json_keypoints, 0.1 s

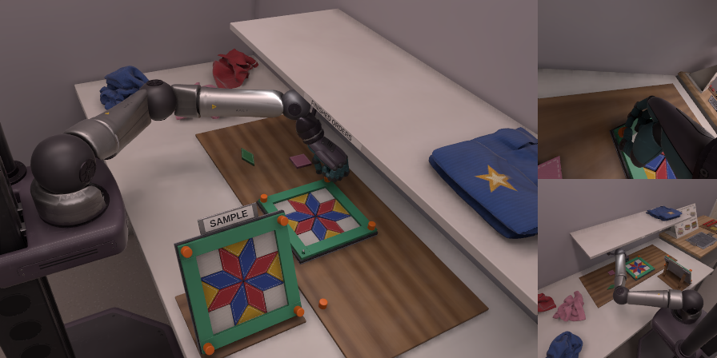R 694 -23 39, 0 0 -100, 64 -77 0, 0, tips 18 40 102, 20 56 106, 7 44 72, -10 40 64, -21 39 58. Base. Camera 53 -810 851, 39 67 -64, 89 -45 7
{"arm": {"points": [694.6, -22.6, 158.6, 688.1, -15.1, 38.6, 700.9, -30.4, 38.6], "thumb": [18.4, 39.7, 102.1], "index": [20.1, 55.9, 106.0], "middle": [6.5, 43.7, 71.9], "ring": [-9.6, 40.1, 64.3], "little": [-21.3, 38.9, 57.9]}, "base": [0.0, 0.0, 0.000]}

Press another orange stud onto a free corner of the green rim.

{"arm": {"points": [694.2, -20.6, 158.4, 687.5, -12.8, 38.4, 700.4, -28.1, 38.4], "thumb": [19.8, 50.7, 96.6], "index": [22.2, 42.3, 96.6], "middle": [6.5, 43.7, 69.0], "ring": [-9.6, 40.1, 61.3], "little": [-20.1, 39.4, 55.5]}, "base": [0.0, 0.1, 0.000]}
